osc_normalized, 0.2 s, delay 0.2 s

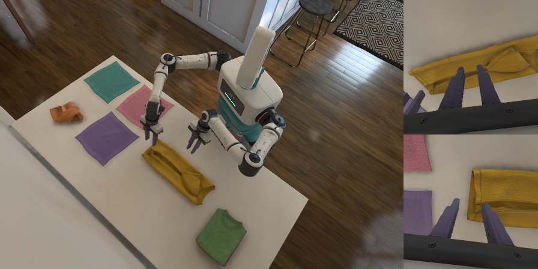R 589 -84 870, 19 11 -98, -31 95 5, 46. L 428 90 925, 37 7 -92, -19 98 0, 25. Base. Camera 750 545 2128, -31 -37 -88, -86 50 9

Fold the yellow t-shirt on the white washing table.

[0.017, 0.045, -0.059, -0.006, 0.005, 0.012, 0.28, 0.000, 0.000, 0.000, 0.000, 0.000, 0.000, 0.61, 0.000, 0.000, 0.000]
